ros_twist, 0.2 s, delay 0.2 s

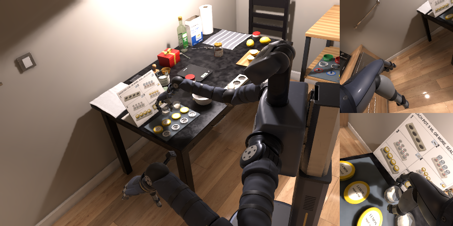R 712 -362 791, 0 0 -100, 100 2 0, 60, tips 15 9 124, 23 84 125, 6 84 125, -10 41 66, -22 39 60. L 431 399 1029, 0 0 -100, -99 17 0, 96, tips 15 12 123, 21 -106 124, 4 -106 125, -13 -107 122, -28 -104 102. Base. Camera -2 895 1875, 38 -69 -61, -92 -37 -15

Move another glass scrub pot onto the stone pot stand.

right_twist: {linear: {x: 0.000, y: 0.000, z: 0.000}, angular: {x: 0.00, y: 0.00, z: 0.00}}
right_gripper: {position: 0.058}
right_thumb: {thumb_x: -0.002, thumb_y: 0.023, thumb_z: 0.000}
right_index: {index_x: 0.000, index_y: -0.017, index_z: 0.000}
right_middle: {middle_x: 0.000, middle_y: -0.020, middle_z: 0.000}
right_ring: {ring_x: 0.000, ring_y: 0.000, ring_z: 0.000}
right_little: {little_x: 0.000, little_y: 0.000, little_z: 0.000}
left_twist: {linear: {x: 0.000, y: 0.000, z: 0.000}, angular: {x: 0.00, y: 0.00, z: 0.00}}
left_gripper: {position: 0.096}
left_thumb: {thumb_x: 0.000, thumb_y: 0.000, thumb_z: 0.000}
left_index: {index_x: 0.000, index_y: 0.000, index_z: 0.000}
left_middle: {middle_x: 0.000, middle_y: 0.000, middle_z: 0.000}
left_ring: {ring_x: 0.000, ring_y: 0.000, ring_z: 0.000}
left_little: {little_x: 0.000, little_y: 0.000, little_z: 0.000}
cmd_vel: {linear: {x: 0.000, y: 0.000}, angular: {z: 0.00}}
